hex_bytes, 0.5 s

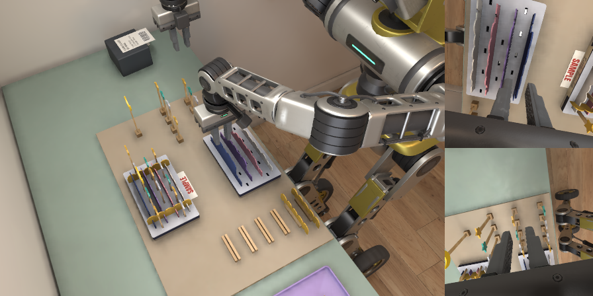R -149 704 877, 0 100 0, 88 0 47, 20. L -46 801 630, 0 100 0, -88 0 -47, 20. Base. Camera 920, -4 80 60, 100 6 0

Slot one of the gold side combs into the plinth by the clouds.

800800800800800800D07C866867EC800800800D0C800800800
